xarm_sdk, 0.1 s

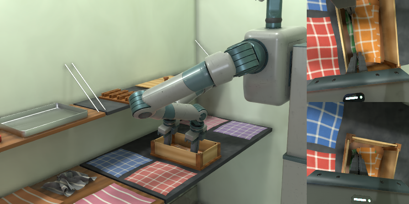R 588 47 41, 24 -17 -96, -1 -98 17, 2. L 415 48 43, 21 -17 -96, 0 -98 17, 7. Base. Camera -551 1476 816, 63 -73 -27, -77 -64 -4
right.set_servo_cartesian([587.9, 47.1, 41.2, 169.7, -13.6, 2.1])
right.set_gripper_position(15)
left.set_servo_cartesian([415.4, 48.4, 43.4, 169.8, -11.8, 1.9])
left.set_gripper_position(44)
base.move(0.0, 0.0, 0.0)

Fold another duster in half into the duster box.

right.set_servo_cartesian([588.1, 42.6, 45.7, 169.8, -13.3, 2.0])
right.set_gripper_position(27)
left.set_servo_cartesian([415.6, 43.8, 47.6, 170.0, -11.7, 1.9])
left.set_gripper_position(33)
base.move(0.0, -0.1, 0.0)
